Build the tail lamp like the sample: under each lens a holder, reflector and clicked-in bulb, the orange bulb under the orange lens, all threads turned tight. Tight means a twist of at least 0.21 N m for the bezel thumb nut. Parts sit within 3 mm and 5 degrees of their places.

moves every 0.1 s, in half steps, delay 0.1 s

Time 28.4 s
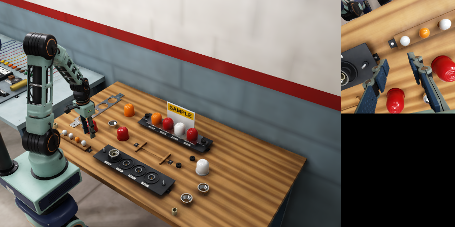C535 R397765585501600500427501569044e387625533

R418500562
R417502563
R418504562
R420506560500500503500
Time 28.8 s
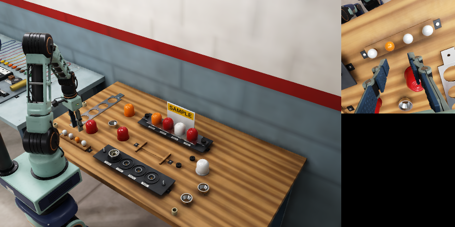C535 R379765599501600500427501569044e381628542

R420506560
R418508562
R418512562
R420516560
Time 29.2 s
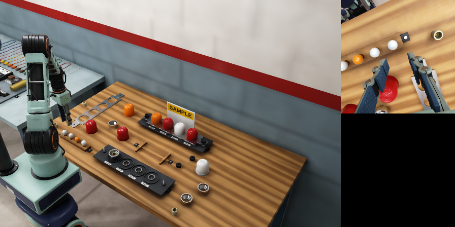C535 R361767613500600499427501569044e375634552

R423520558
R429524552
R444530542
R463534528
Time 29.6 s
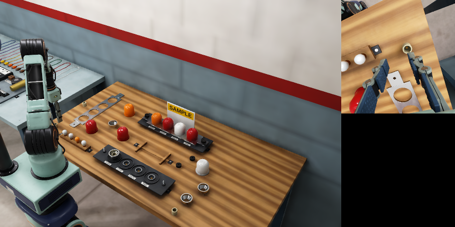C535 R343773626500600499427501569044e365645564

R482528516
R494512505
R499502501
hold
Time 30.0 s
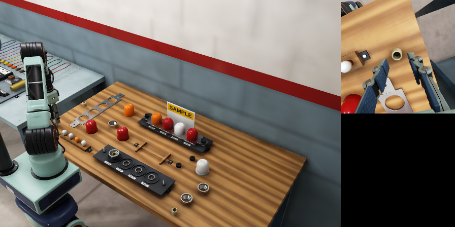C535 R341777628500600499427500569044e363648567

hold
R498514494
R495528488
R496532493
R499528499
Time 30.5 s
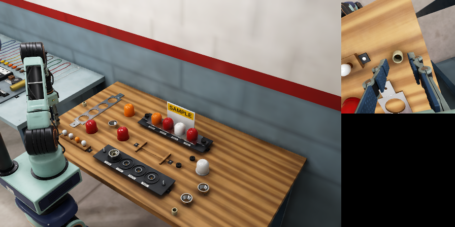C535 R340780627500600499427500569044e362649568

R500516500
R500506500
hold
R500500500500500500476
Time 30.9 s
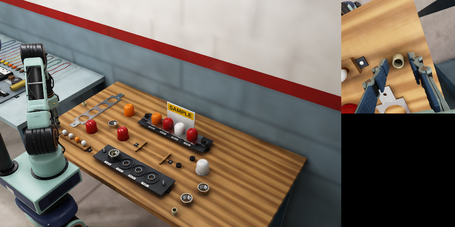C535 R340784626500600500427500569044e362651569

hold
hold
hold
hold
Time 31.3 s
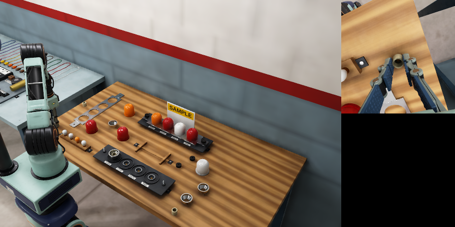C535 R340784626500600499427500569023e362651569

hold
R507474496
R516446488
R539434471500502500500
R559436455500504500500
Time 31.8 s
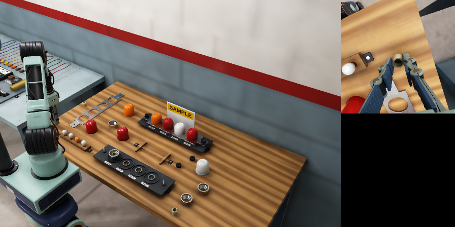C535 R342776625500600500427500569023e363647566

R574444448
R580454442500502500500
R583462440
R580466440499504499500
